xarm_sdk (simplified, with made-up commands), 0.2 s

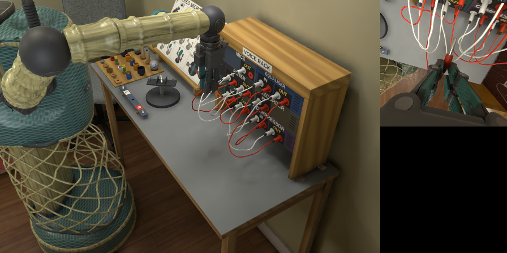R 720 -164 1116, -2 -1 -100, 64 -77 -1, 13. Camera 835 -1209 1827, -13 75 -65, 99 15 -3
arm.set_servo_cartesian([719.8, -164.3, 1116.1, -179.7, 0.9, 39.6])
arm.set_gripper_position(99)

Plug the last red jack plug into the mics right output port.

arm.set_servo_cartesian([744.4, -142.3, 1112.8, -179.6, 0.4, 39.5])
arm.set_gripper_position(3)
